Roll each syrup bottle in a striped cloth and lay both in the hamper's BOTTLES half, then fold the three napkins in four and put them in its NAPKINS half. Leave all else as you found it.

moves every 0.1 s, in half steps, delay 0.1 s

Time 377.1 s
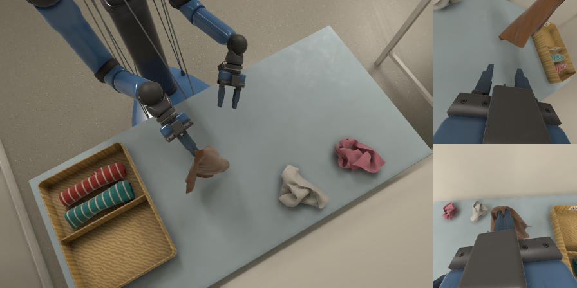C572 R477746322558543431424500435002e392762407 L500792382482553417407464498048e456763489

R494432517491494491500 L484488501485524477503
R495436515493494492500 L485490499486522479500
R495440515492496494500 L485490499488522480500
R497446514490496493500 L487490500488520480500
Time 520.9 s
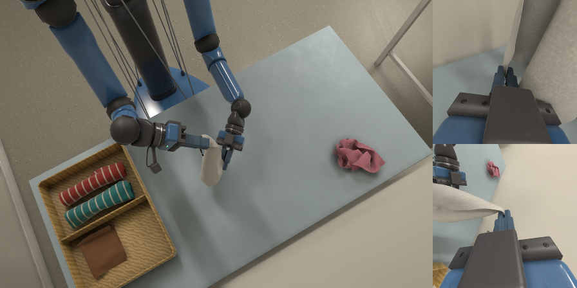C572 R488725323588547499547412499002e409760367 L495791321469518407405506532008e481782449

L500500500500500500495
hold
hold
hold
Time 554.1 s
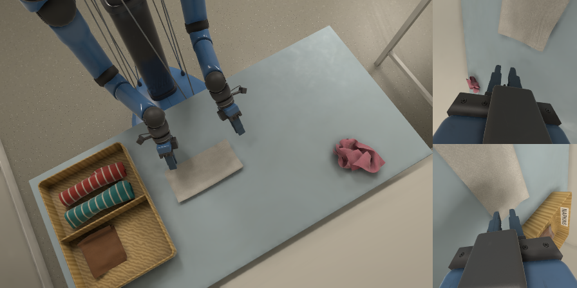C572 R449814330517582446509444418021e382786415 L516810364541570442461571558018e470786473

R538492510515530496500 L567482514497492496500
R538492508513528496503 L567484514496492496505
R538494510513526496500 L567486514496492496500
R538496510513526496500 L565490513497494496500
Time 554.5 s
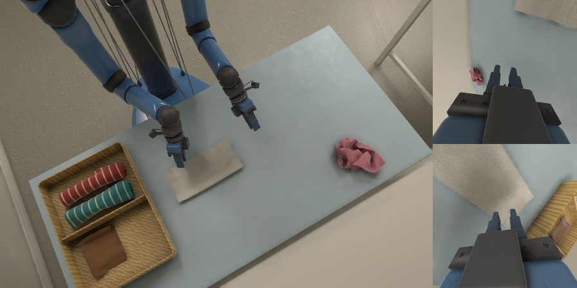C572 R458812332507588453486454412024e395783406 L532806367546567442459574553023e471786470

R540502509513528496500 L569494510497494496500
R546506512515528496500 L575498506496492498500
R549508514515528496500 L582500506496492498500
R553508515513530496503 L589498505497494496503
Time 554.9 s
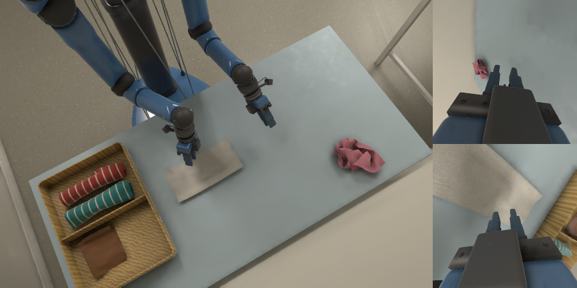C572 R466813334502592461468463413024e402780402 L546805369550565443458576550023e474786467

R555510514514530494500 L594498505497494496500
R559512516516530495504 L599498503497494496500
R559512516516530495500 L599500503497492496500
R559512516515530496505 L600498501497492496504
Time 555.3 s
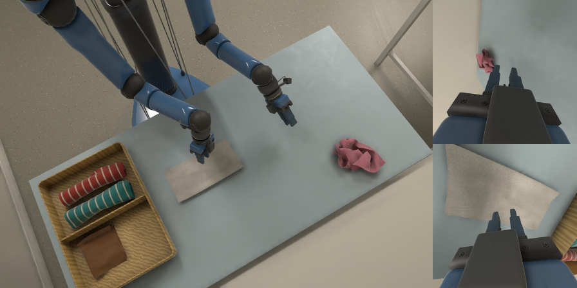C572 R479815338497596471447474419024e414774397 L567805370554563444457578546023e482784460

R559512516515530496500 L598498500496494498500
R557512515514530494500 L594498500496494498500
R554512514514528494500 L587500501497494496500
R551510514513526496500 L582498501497494496500
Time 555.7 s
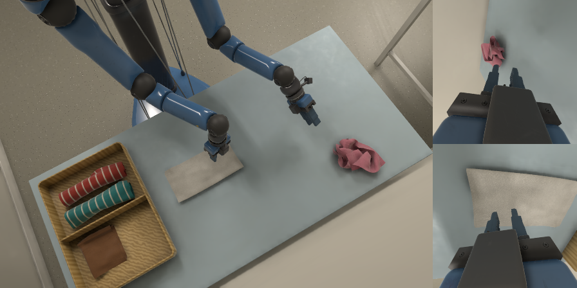C572 R493819342494599485427486433029e429762390 L591805370558560445457580542027e497779452

R545508514511524496500 L573498501497494496500
R538508513511522496503 L563498500497494496503
R529506508509518496500 L549498500
R521502506507516495500 L536498500498496499500
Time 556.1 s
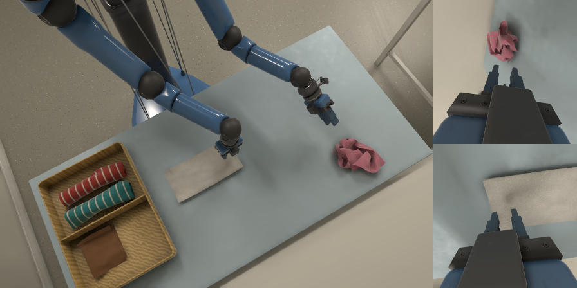C572 R502821344494600494417492445029e436754387 L605805370561558446457581539027e505775449

R512502504505510498500 L519498503
hold
hold
L498500499
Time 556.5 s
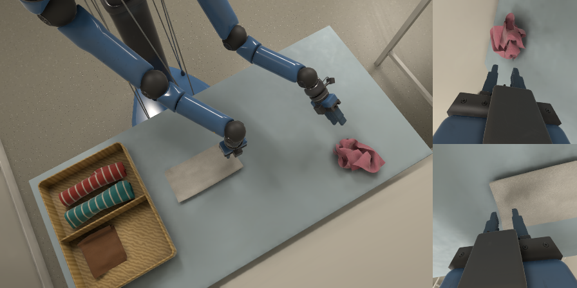C572 R505821345495600498413495451032e439750385 L610805370562557447456582537030e508773447

hold
hold
hold
R499504502
R499510502
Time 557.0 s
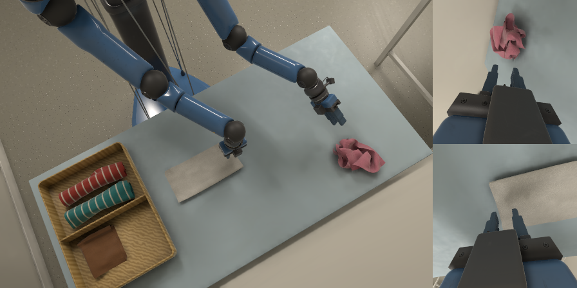C572 R505822345495600498413495451032e439750385 L610805370562557447456582537030e508773447

R501516503
R501520503
R501520503
R501518503
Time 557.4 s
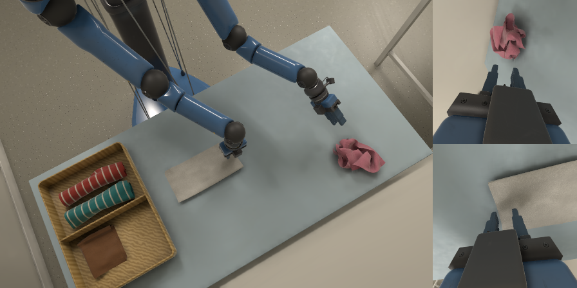C572 R505826346495600498413495451032e440749385 L610805370562557447456582537030e508773447

R500512500
R500510500
R500508500
R499506502
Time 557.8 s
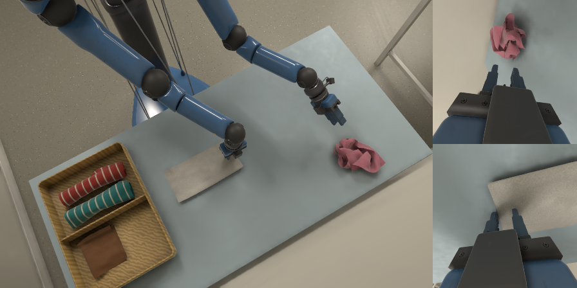C572 R505829346495600498413495451032e441747384 L610805370562557447456582537030e508773447

R500504500
R500502500
hold
hold
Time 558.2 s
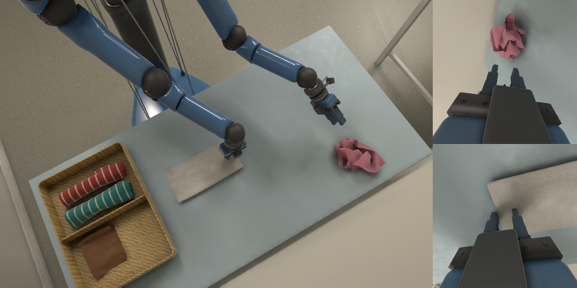C572 R505829346496600498413495451032e441747384 L610805370562557447456582537030e508773447

R500502500500500500495
hold
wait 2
R498502499500500500497
R498502499500500500490
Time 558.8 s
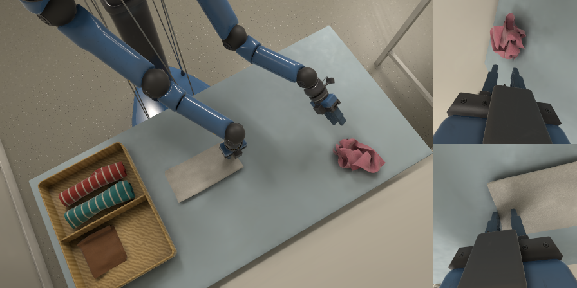C572 R505829346496600498413495451027e441747384 L610805370562557447456582537030e508773447

R498502499500500500495
R498502499500500500504
R496502498500500500497
R495502497
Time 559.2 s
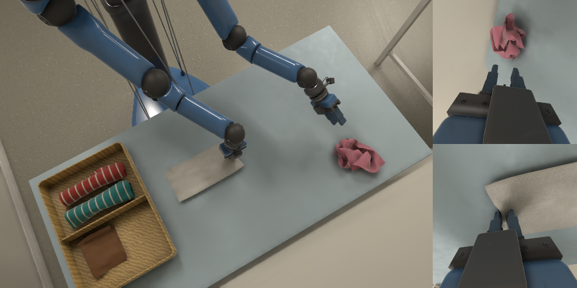C572 R505829346496600498413496451018e440747384 L610805370562557447456582537030e508773447

R495502497500500500490
R494502499
R494502499500500500493
R494502499
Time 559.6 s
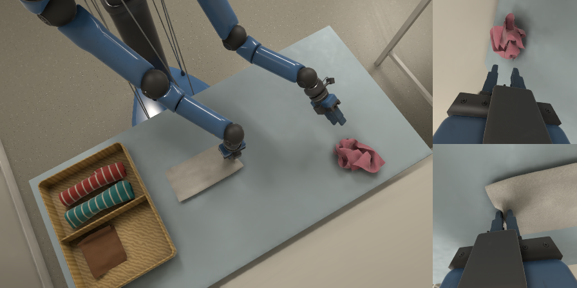C572 R504829345496600498413496451012e439748384 L610805370562557447456582537030e508773447

R494504499500500500495
hold
R494504499
R495504497
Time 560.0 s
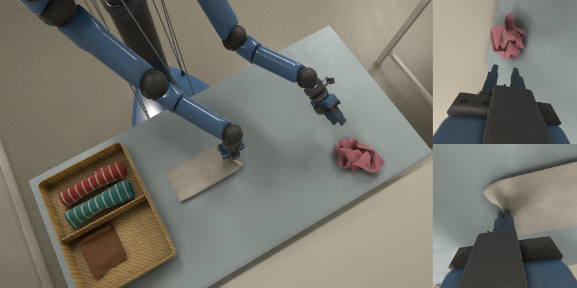C572 R503829345496600498413496451003e438750385 L610805370562557447456582537030e508773447

R495504497
hold
hold
hold
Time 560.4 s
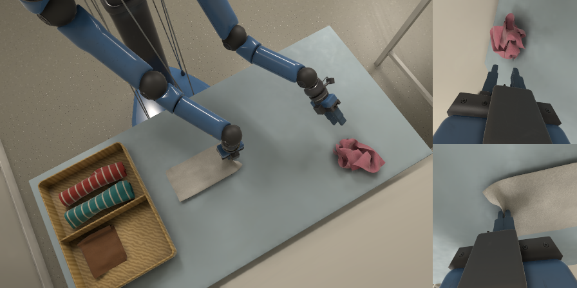C572 R503829344496600498413496451003e438750385 L610805370562557447456582537030e508773447

R497500501
R495496502
R495492502499500502500
R496486500
R495478497498500504500
